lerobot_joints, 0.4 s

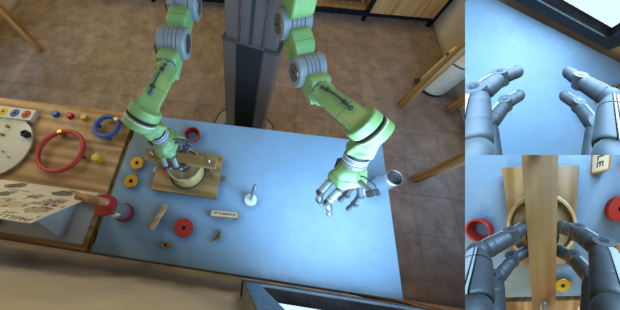R joints -15 8 65 30 57 -129 49, 556 -20 170, -4 18 -98, 97 26 1, 30, tips 18 -23 146, 18 23 146, -18 23 146, -18 -23 146. L joints 37 -13 75 56 43 -107 127, 532 490 240, 48 16 -86, 58 -80 17, 49, tips 18 32 147, 18 -32 147, -18 -32 147, -18 32 147. Torso joints 824. Base. Camera 776 269 909, -37 -16 -91, -39 92 0
{"right_j1.pos": -15.2, "right_j2.pos": 8.5, "right_j3.pos": 65.0, "right_j4.pos": 30.2, "right_j5.pos": 57.2, "right_j6.pos": -129.0, "right_j7.pos": 49.2, "right_grip.pos": 24, "right_thumb_x.pos": 18.5, "right_thumb_y.pos": -23.3, "right_thumb_z.pos": 145.9, "right_index_x.pos": 18.4, "right_index_y.pos": 22.7, "right_index_z.pos": 145.9, "right_middle_x.pos": -18.4, "right_middle_y.pos": 22.7, "right_middle_z.pos": 145.7, "right_ring_x.pos": -18.4, "right_ring_y.pos": -23.4, "right_ring_z.pos": 146.0, "left_j1.pos": 37.1, "left_j2.pos": -13.1, "left_j3.pos": 75.0, "left_j4.pos": 55.7, "left_j5.pos": 43.2, "left_j6.pos": -107.3, "left_j7.pos": 127.4, "left_grip.pos": 39, "left_thumb_x.pos": 18.4, "left_thumb_y.pos": 32.4, "left_thumb_z.pos": 146.6, "left_index_x.pos": 18.4, "left_index_y.pos": -32.2, "left_index_z.pos": 146.6, "left_middle_x.pos": -18.4, "left_middle_y.pos": -32.2, "left_middle_z.pos": 146.6, "left_ring_x.pos": -18.4, "left_ring_y.pos": 32.1, "left_ring_z.pos": 146.7, "t1.pos": 823.9, "forward.pos": 0.0, "left.pos": 0.0, "turn_left.pos": 0.0}

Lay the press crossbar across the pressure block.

{"right_j1.pos": -15.2, "right_j2.pos": 8.6, "right_j3.pos": 64.4, "right_j4.pos": 30.3, "right_j5.pos": 56.8, "right_j6.pos": -128.6, "right_j7.pos": 48.7, "right_grip.pos": 24, "right_thumb_x.pos": 18.5, "right_thumb_y.pos": -24.6, "right_thumb_z.pos": 145.9, "right_index_x.pos": 18.4, "right_index_y.pos": 23.9, "right_index_z.pos": 145.9, "right_middle_x.pos": -18.4, "right_middle_y.pos": 23.8, "right_middle_z.pos": 145.7, "right_ring_x.pos": -18.4, "right_ring_y.pos": -24.5, "right_ring_z.pos": 146.0, "left_j1.pos": 37.0, "left_j2.pos": -13.0, "left_j3.pos": 75.0, "left_j4.pos": 55.6, "left_j5.pos": 43.1, "left_j6.pos": -107.3, "left_j7.pos": 127.5, "left_grip.pos": 39, "left_thumb_x.pos": 18.4, "left_thumb_y.pos": 32.2, "left_thumb_z.pos": 146.6, "left_index_x.pos": 18.4, "left_index_y.pos": -32.5, "left_index_z.pos": 146.5, "left_middle_x.pos": -18.4, "left_middle_y.pos": -32.3, "left_middle_z.pos": 146.5, "left_ring_x.pos": -18.4, "left_ring_y.pos": 32.2, "left_ring_z.pos": 146.6, "t1.pos": 823.6, "forward.pos": 0.0, "left.pos": 0.0, "turn_left.pos": 0.0}
